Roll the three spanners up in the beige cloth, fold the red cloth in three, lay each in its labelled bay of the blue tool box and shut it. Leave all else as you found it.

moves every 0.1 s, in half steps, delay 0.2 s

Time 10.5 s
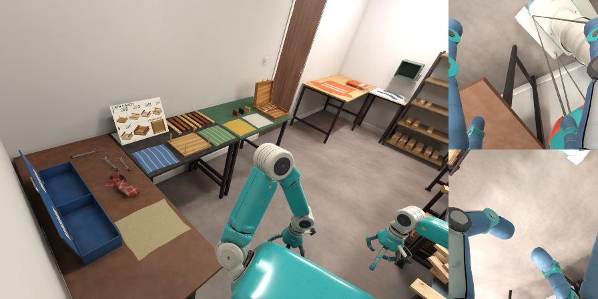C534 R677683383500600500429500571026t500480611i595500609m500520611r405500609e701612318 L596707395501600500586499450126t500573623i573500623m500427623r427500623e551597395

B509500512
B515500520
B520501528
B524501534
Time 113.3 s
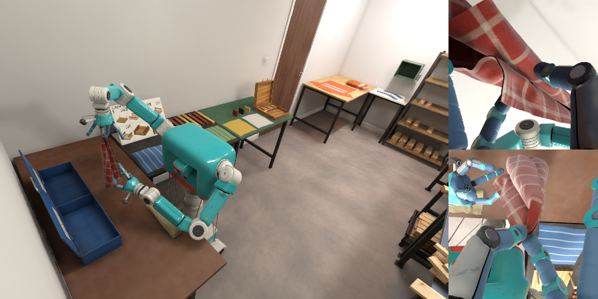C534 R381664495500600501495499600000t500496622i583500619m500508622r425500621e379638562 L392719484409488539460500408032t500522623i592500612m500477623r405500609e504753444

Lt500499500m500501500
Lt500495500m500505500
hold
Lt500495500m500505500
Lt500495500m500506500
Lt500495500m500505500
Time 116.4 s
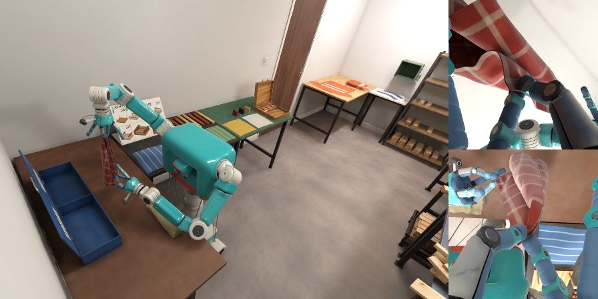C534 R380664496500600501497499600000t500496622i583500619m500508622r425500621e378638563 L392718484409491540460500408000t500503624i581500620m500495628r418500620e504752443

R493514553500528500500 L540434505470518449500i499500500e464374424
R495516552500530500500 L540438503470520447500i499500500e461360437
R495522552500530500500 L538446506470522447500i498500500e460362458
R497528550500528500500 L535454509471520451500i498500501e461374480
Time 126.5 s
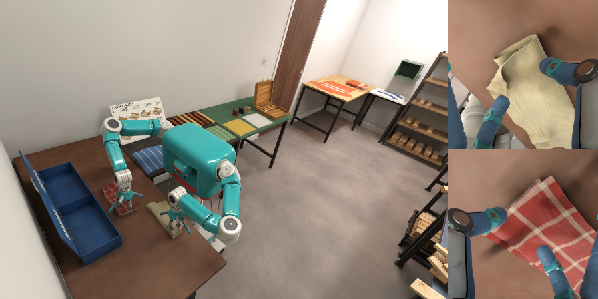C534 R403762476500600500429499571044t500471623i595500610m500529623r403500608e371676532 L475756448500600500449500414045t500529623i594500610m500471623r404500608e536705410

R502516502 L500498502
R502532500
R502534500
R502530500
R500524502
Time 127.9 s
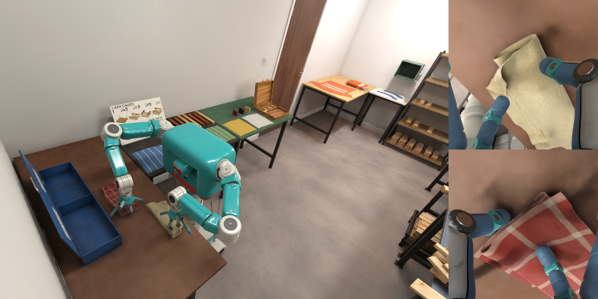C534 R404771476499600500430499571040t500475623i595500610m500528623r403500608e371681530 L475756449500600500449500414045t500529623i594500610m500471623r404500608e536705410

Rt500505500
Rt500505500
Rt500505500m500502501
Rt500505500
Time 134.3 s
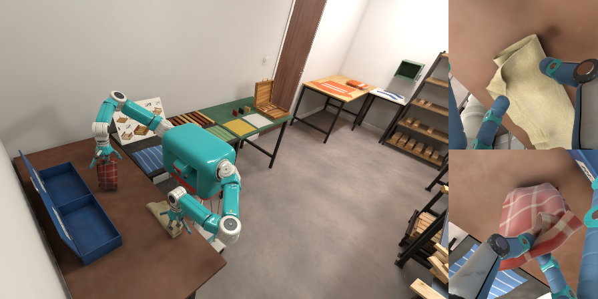C534 R368713508500600500431500572001t500506619i583500619m500521620r425500622e363657579 L475756448500600500449500414045t500529623i594500610m500471623r404500608e536705410

R428430537500506502500
R426436537500506502500
R421446532500506502500e506492509
R416454529499508504500
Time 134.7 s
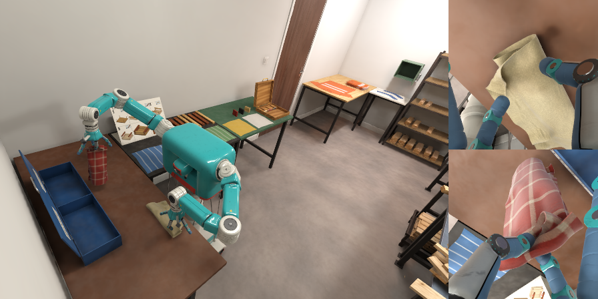C534 R352699516500600500435500576001t500506619i583500619m500521620r425500622e363656586 L475756448500600500449500414045t500529623i594500610m500471623r404500608e536705410

R413466524496506511500
R408476521494506518500
R402486520492506520500
R399492517492506520500
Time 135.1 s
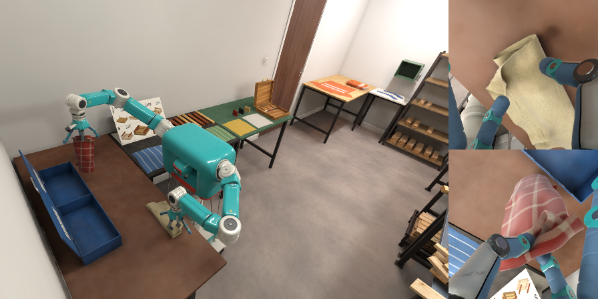C534 R333690522495600498439498579001t500506619i583500619m500521620r425500622e364655587 L475756448500600500449500414045t500529623i594500610m500471623r404500608e536705410

R399494515492506520500
R401494514492506520500
R409500513492506520500
R421508512492506518500
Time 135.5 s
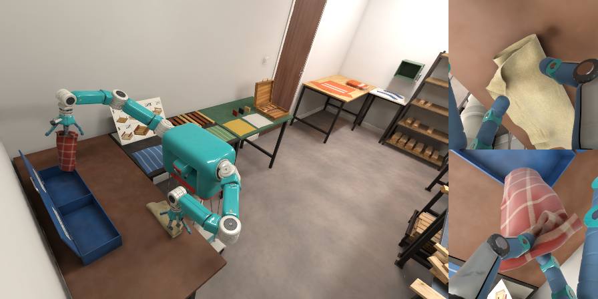C534 R310689525480598493443495582001t500506619i583500619m500521621r425500622e363657585 L474756448500600500449500414045t500529623i594500610m500471623r404500608e536705410

R437520510495504513500
R455530508498502509500e494512493
R474544504499500504500e495512503
R488552503
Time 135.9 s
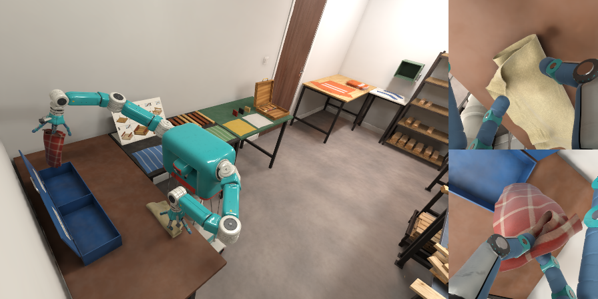C534 R294692527469595489447492584001t500506619i583500619m500521621r425500622e361660582 L474756448500600500449500414045t500529623i594500610m500471623r404500608e536705410

R497560505
R501558504
R502536502
hold
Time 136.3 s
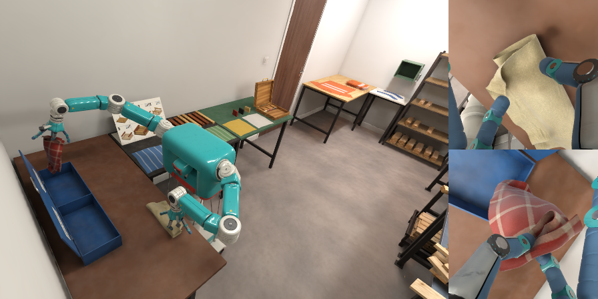C534 R291706528468594489447492584001t500506619i583500619m500521621r425500622e359665584 L474756448500600500449500414045t500529623i594500610m500471623r404500608e536705410

hold
hold
hold
hold
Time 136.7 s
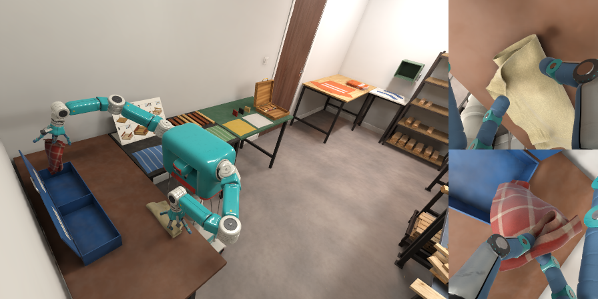C534 R291708528468594489447492585001t500506619i583500619m500521621r425500622e359666585 L475756448500600500449500414045t500529623i594500610m500471623r404500608e536705410

hold
hold
hold
hold
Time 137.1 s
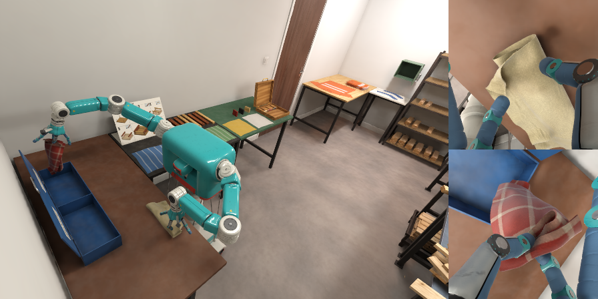C534 R291708528468594489447492584001t500506619i583500619m500521621r425500622e359666585 L475756448500600500449500414045t500529623i594500610m500471623r404500608e536705410

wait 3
R506496492505492493500
R513494485509482488500
R514494480511480485500
R514494482511480483500
R514494482509480484500
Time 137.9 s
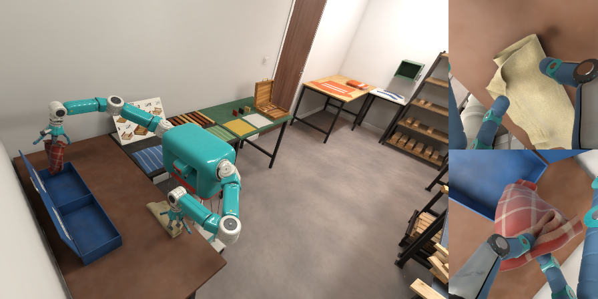C534 R293708525476597491438492578001t500506619i583500619m500521621r425500622e358666578 L475756448500600500449500414045t500529623i594500610m500471623r404500608e536705410

R515494484507480486500
R510496491506488490500
R504496499
R500496502
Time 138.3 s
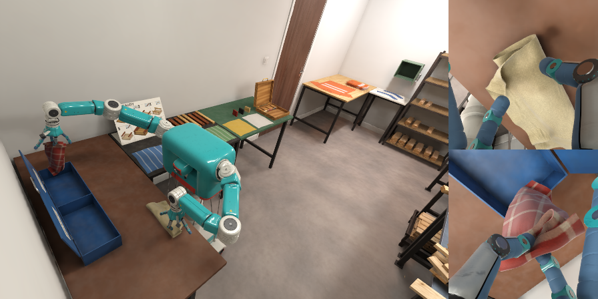C534 R296707521487599494428494569001t500506619i583500619m500521621r425500622e358667570 L475756448500600500449500414045t500529623i594500610m500471623r404500608e536705410

hold
hold
Ri505500497r504500501
Ri503500498r505500502
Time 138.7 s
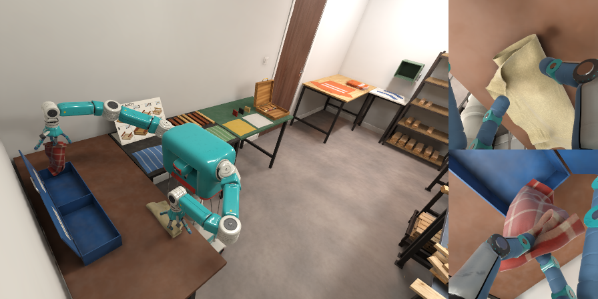C534 R296707521488599495428494569001t500506619i583500619m500521621r425500622e359667568 L475756448500600500449500414045t500529623i594500610m500471623r404500608e536705410

Ri497500501r514500504
Ri487500507r514500504
Ri487500507r514500503
Ri487500506r514500502
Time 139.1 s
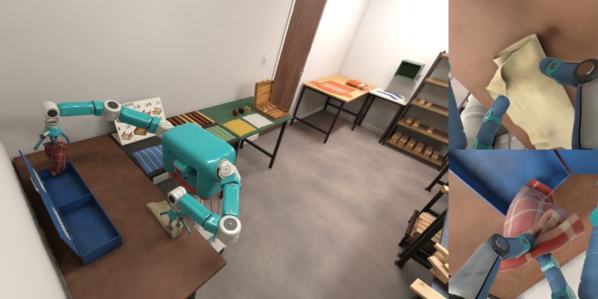C534 R296707521487599495428494569001t500506619i581500620m500521621r436500626e359667568 L475756448500600500449500414045t500529623i594500610m500471623r404500608e536705410

Ri487500505r514500502
Ri486500505r514500501
Ri486500504r512500500
Ri489500502
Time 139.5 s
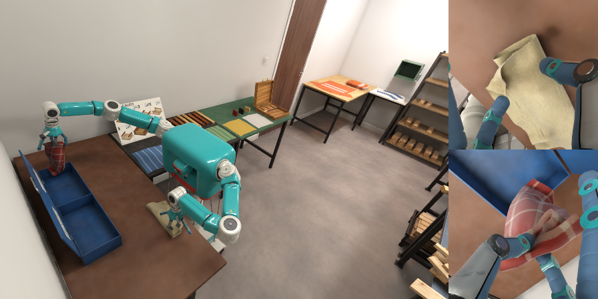C534 R296707521487599495428494569001t500506619i567500626m500521621r450500628e359667568 L475756448500600500449500414045t500529623i594500610m500471623r404500608e536705410

Ri493500501r506500499
Ri494500500r505500499
Ri494500500r505500499
Ri494500500r504500498
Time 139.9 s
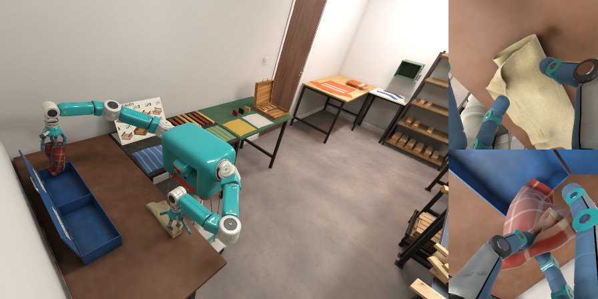C534 R296707521487599495428494569001t500505620i554500629m500520620r461500627e359667568 L475756448500600500449500414045t500529623i594500610m500471623r404500608e536705410

Ri494500500r504500498
Ri495500500r504500498
Ri495500499r504500498
Ri496500499
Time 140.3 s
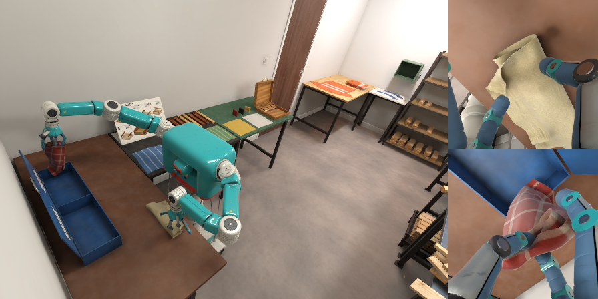C534 R296707521487599495428494569001t500506620i546500629m500520621r467500625e359667568 L475756448500600500449500414045t500529623i594500610m500471623r404500608e536705410

Ri496500499r502500499
Ri496500499
R502490502500498502500i496500499
R508470498498494502500i496500499
R512450497498490502500i496500499
R514442497499488504500i496500498
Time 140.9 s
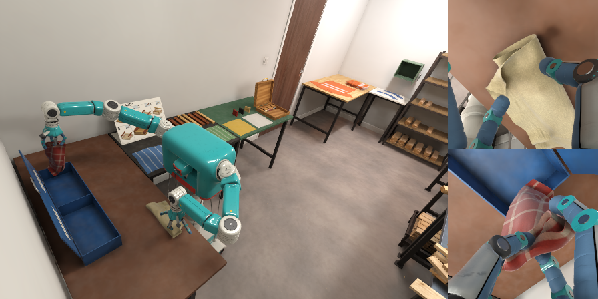C534 R296706521487599495427494568001t500506620i539500627m500520621r469500624e359666568 L474756448500600500449500414045t500529623i594500610m500471623r404500608e536705410

R516446496499488504500i496500498
R515454495498492502500i496500498
R515462493500496502500i496500498
R514470491i496500498
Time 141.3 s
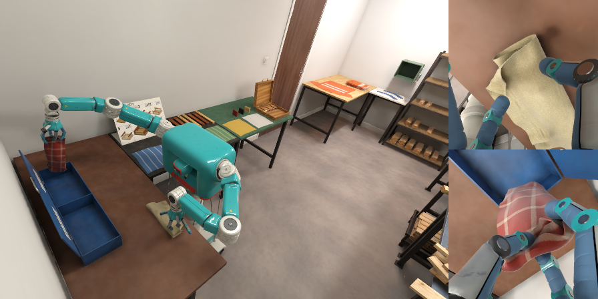C534 R299695520485599493422492562001t500506620i534500625m500520621r469500624e361662568 L475756448500600500449500414045t500529623i594500610m500471623r404500608e536705410

R516474490
R516478490
R514480491
hold
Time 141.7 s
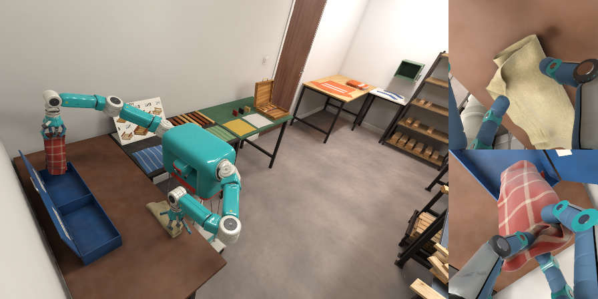C534 R302689518484599493421492561001t500506620i530500623m500520621r469500624e362659566 L474756448500600500449500414045t500529623i594500610m500471623r404500608e536705410

hold
hold
hold
hold
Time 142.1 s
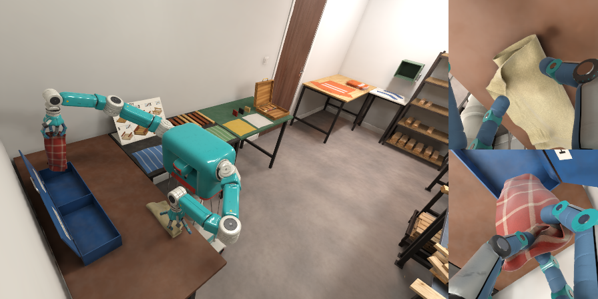C534 R303687517484598493421492561001t500506620i530500623m500520621r469500624e363659566 L475756448500600500449500414045t500529623i594500610m500471623r404500608e536705410

hold
hold
hold
hold
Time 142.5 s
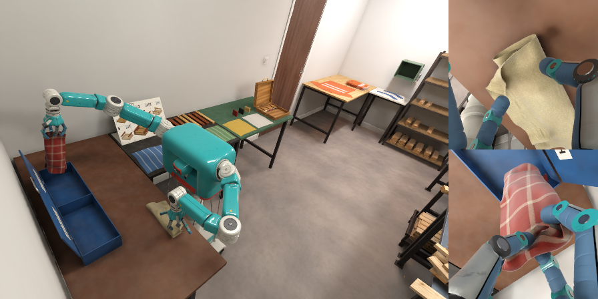C534 R303688517484599493421492561001t500506620i530500623m500520621r469500624e363659566 L475756448500600500449500414045t500529623i594500610m500471623r404500608e536705410

hold
hold
hold
hold
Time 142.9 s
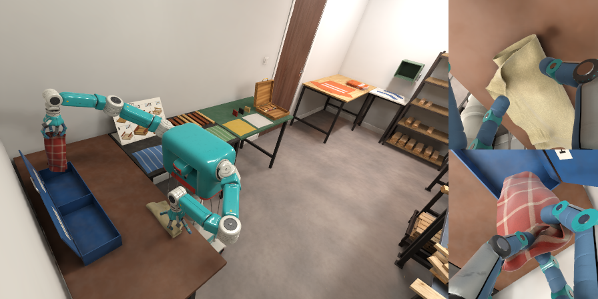C534 R303688517484599493421492561001t500506620i530500623m500520621r469500624e363659566 L475756448500600500449500414045t500529623i594500610m500471623r404500608e536705410

hold
hold
hold
hold
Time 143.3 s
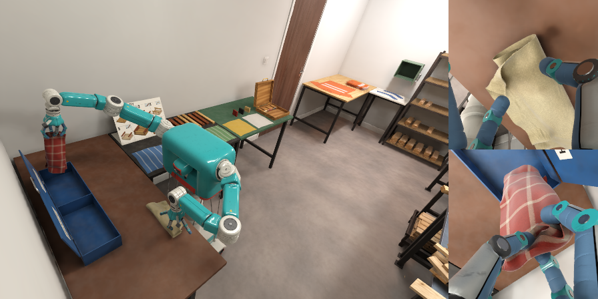C534 R303688517484599493421492561001t500506620i530500623m500520621r469500624e363659566 L475756448500600500449500414045t500529623i594500610m500471623r404500608e536705410

hold
hold
hold
hold
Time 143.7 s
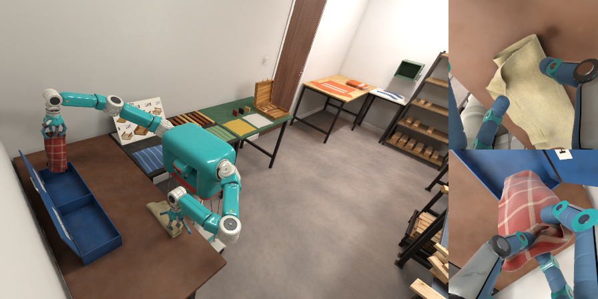C534 R303688517484599493421492561001t500506620i530500623m500520621r469500624e363659566 L475756448500600500449500414045t500529623i594500610m500471623r404500608e536705410

hold
hold
hold
hold
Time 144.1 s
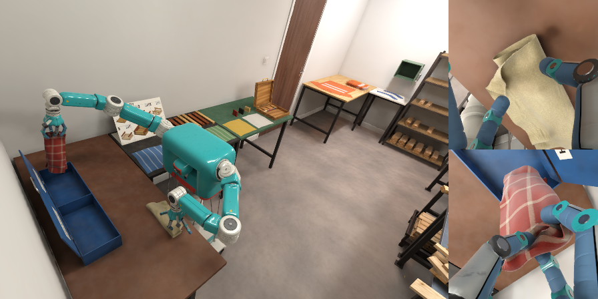C534 R303688517484599493421492561001t500506620i530500623m500520621r469500624e363659566 L475756448500600500449500414045t500529623i594500610m500471623r404500608e536705410

hold
hold
R500524508503490495500
R497552515506480490500
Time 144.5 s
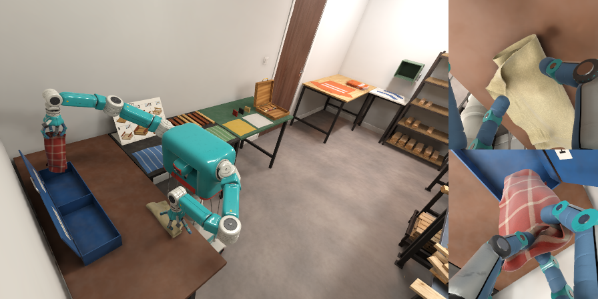C534 R303688517484599493421492561001t500506620i530500623m500520621r469500624e363659566 L475756448500600500449500414045t500529623i594500610m500471623r404500608e536705410

R490558521508476488500
R486550522508478490500
R483542524503486497500
R474536530499492504500
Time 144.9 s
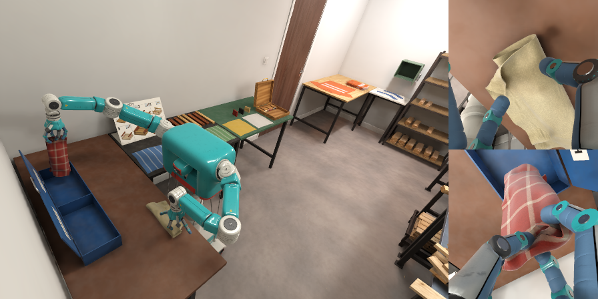C534 R302697519491599496414494551001t500506620i530500623m500520621r469500624e361663567 L474756449500600500449500414045t500529623i594500610m500471623r404500608e536705410

R467530534498494509500
R468526530500496508500
R474528520499498506500
R479530515
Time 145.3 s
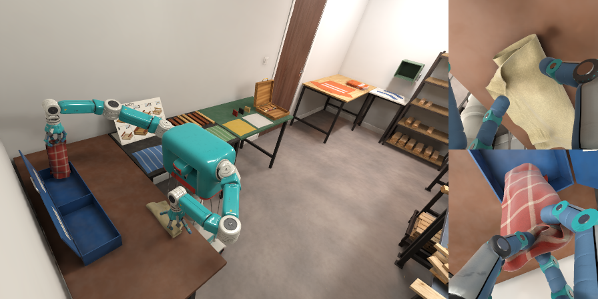C534 R296706525490599496410492544001t500506620i530500623m500520621r469500624e358667570 L474756449500600500449500414045t500529623i594500610m500471623r404500608e536705410

R488532509
R496534499
R509536484502504498500
R520536469501510494500
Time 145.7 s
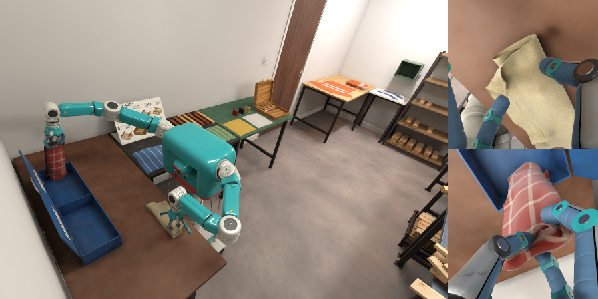C534 R291713529487599496410490543001t500506620i530500623m500520621r469500624e357671572 L474756449500600500449500414045t500529623i594500610m500471623r404500608e536705410

R530536458500512492500e498508474
R534534451500512492500
R536534451502512491500
R535538453502512491500
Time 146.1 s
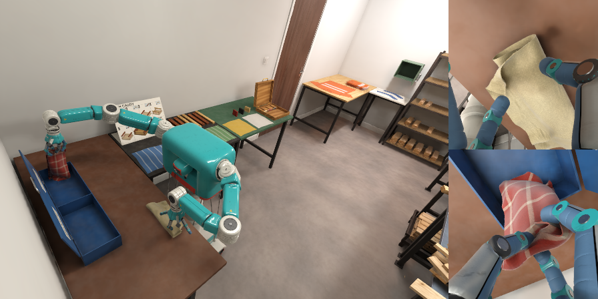C534 R295722522491600497413494548001t500506620i530500623m500520621r469500624e356674569 L474756448500600500449500414045t500529623i594500610m500471623r404500608e536705410

R533538454501512494500
R533540456501512496500
R535540455502512498500
R533542456500512498500
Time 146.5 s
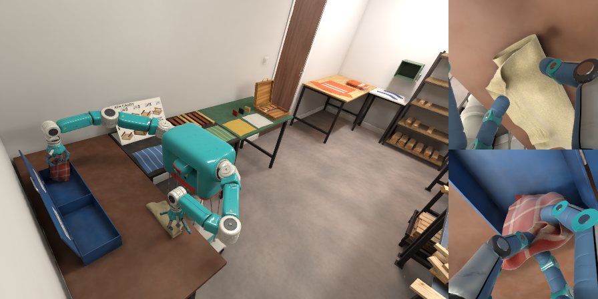C534 R302731512497600499417498556001t500506620i530500623m500520621r469500624e357677562 L474756448500600500449500414045t500529623i594500610m500471623r404500608e536705410

R532542458500512498500
R532542460500510498500
R532542460500510498500
R532540462502510498500
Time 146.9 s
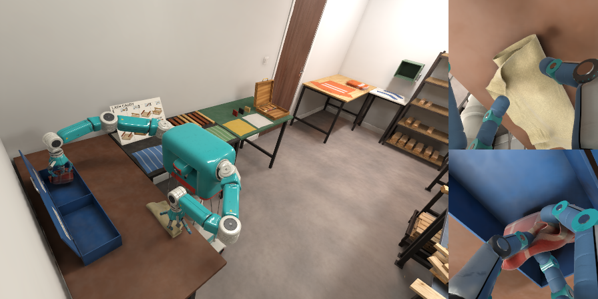C534 R309740502499600500423499564001t500506620i530500623m500520621r469500624e357681557 L474756448500600500449500414045t500529623i594500610m500471623r404500608e536705410

R531538464500508500500
R529540467
R530540469500502500500
R528536471500504500500
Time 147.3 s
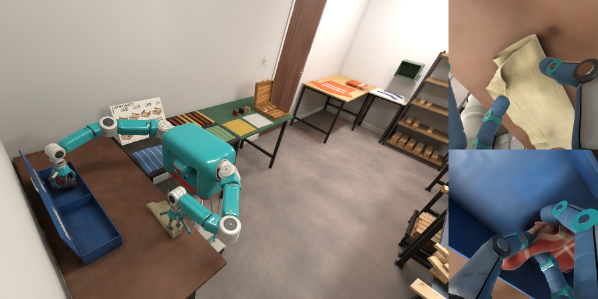C534 R316750493500600500427500569001t500506620i530500623m500520621r469500624e359686551 L474756448500600500449500414045t500529623i594500610m500471623r404500608e536705410

R529534473
R527534475500502500500
R524530478498502502500
R520526481497502503500
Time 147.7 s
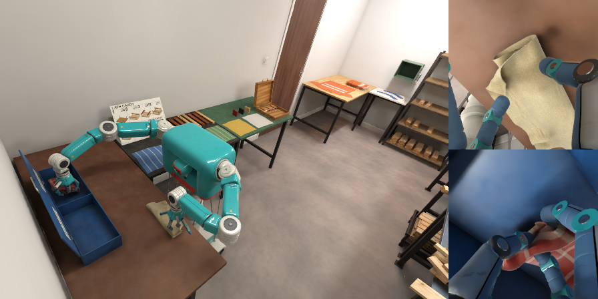C534 R323759486500600500429500570001t500506620i530500623m500520621r469500624e360690546 L474756448500600500449500414045t500529623i594500610m500471623r404500608e536705410

R517524486497500503500
R516520488497500503500
R510510491
hold
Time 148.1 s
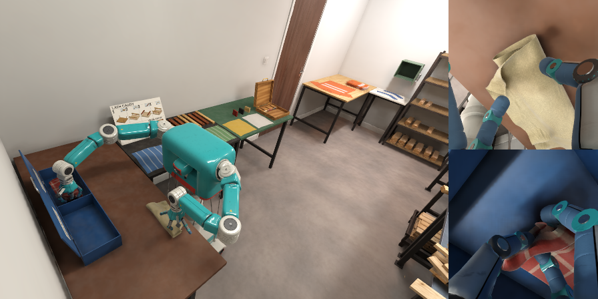C534 R327766482499600499430500571001t500506620i530500623m500520621r469500624e361693544 L475756448500600500449500414045t500529623i594500610m500471623r404500608e536705410

hold
hold
Rt500490503m500503502
hold
Rt500490503
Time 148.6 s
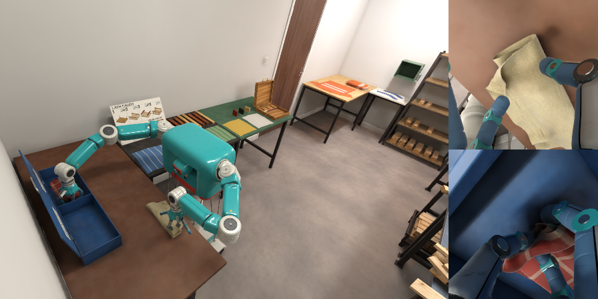C534 R328768480498600498430500571001t500506620i530500623m500520621r469500624e361694543 L475756448500600500449500414045t500529623i594500610m500471623r404500608e536705410

Rt500490502
Rt500490502m500501501
Rt500490502m500501501
Rt500490501
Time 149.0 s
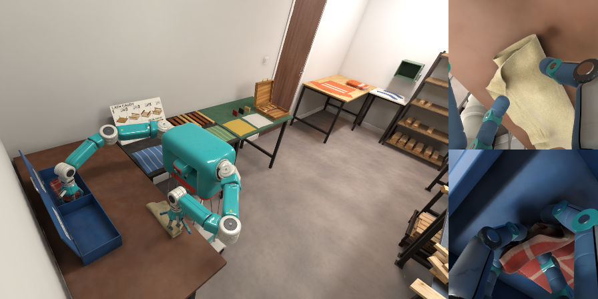C534 R328768480498600498430500571017t500492623i530500623m500522622r469500624e361694543 L475756448500600500449500414045t500529623i594500610m500471623r404500608e536705410

Rt500490500
Rt500492499
Rt500496498
hold
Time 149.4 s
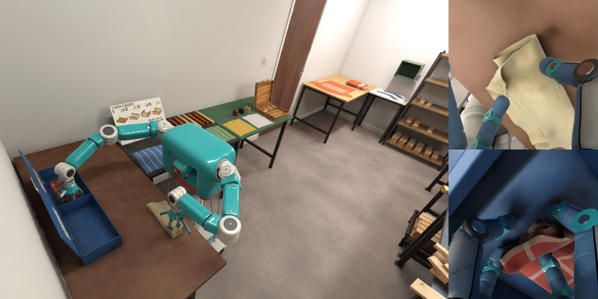C534 R328768480498600498430500571029t500481625i530500623m500523623r469500624e361694543 L475756448500600500449500414045t500529623i594500610m500471623r404500608e536705410

hold
R501482504
R499466504
R499452504
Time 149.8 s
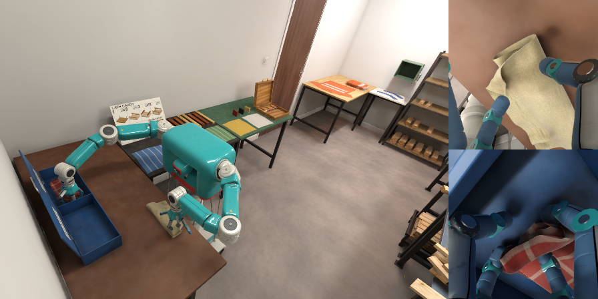C534 R328768480498600498430500571033t500477623i530500623m500523623r469500624e361694543 L475756448500600500449500414045t500529623i594500610m500471623r404500608e536705410

R499444504e499462506
R501436504e501458506
R504432501e502464508
R510430498
